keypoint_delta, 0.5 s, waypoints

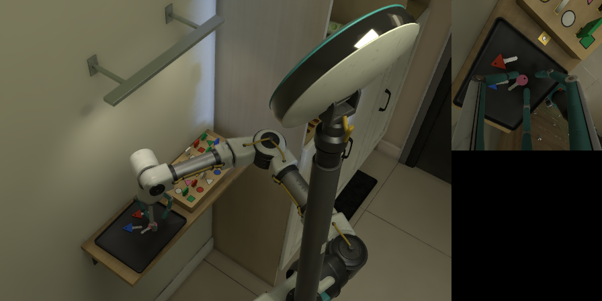R -189 1483 1018, 4 100 3, 88 -2 -47, 42, tips 0 -27 199, 24 14 199, -24 14 199. Base. Camera 1514, 2 74 67, 100 -3 0

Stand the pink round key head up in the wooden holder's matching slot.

R500515499496501503504500499t500500500i500500500m500500500 B500500500
